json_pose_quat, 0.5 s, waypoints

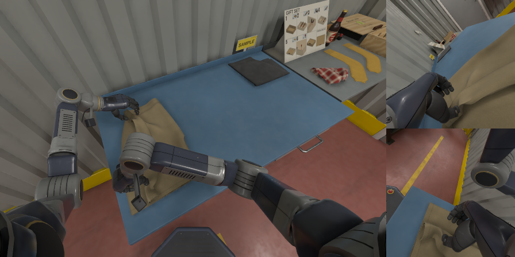R 292 183 892, 18 -22 -96, -19 95 -25, 36, tips 15 21 124, 21 73 125, 4 72 125, -12 73 121, -28 75 109. L 605 279 892, 22 -19 -96, -45 85 -27, 37, tips 15 -21 124, 21 -72 125, 4 -72 125, -12 -73 121, -28 -75 109. Base. Head 0 53. Camera 108 2 1448, 61 0 -80, 0 -100 0
{"right": {"position": [0.292, 0.183, 0.892], "rotation": [0.079, -0.109, 0.984, -0.118], "gripper": 0.036, "thumb": [0.015, 0.021, 0.124], "index": [0.021, 0.073, 0.125], "middle": [0.004, 0.072, 0.125], "ring": [-0.012, 0.073, 0.121], "little": [-0.028, 0.075, 0.109]}, "left": {"position": [0.605, 0.279, 0.892], "rotation": [0.085, -0.247, 0.958, -0.121], "gripper": 0.037, "thumb": [0.015, -0.021, 0.124], "index": [0.021, -0.072, 0.125], "middle": [0.004, -0.072, 0.125], "ring": [-0.012, -0.073, 0.121], "little": [-0.028, -0.075, 0.109]}, "base": [0.000, 0.000, 0.000], "head": [0.001, 0.918]}

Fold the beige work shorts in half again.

{"right": {"position": [0.384, 0.142, 0.879], "rotation": [-0.015, -0.135, 0.984, 0.116]}, "left": {"position": [0.582, 0.219, 0.880], "rotation": [-0.002, -0.208, 0.971, 0.118], "gripper": 0.036, "thumb": [0.015, -0.020, 0.125], "little": [-0.028, -0.075, 0.110]}, "head": [0.002, 0.917]}
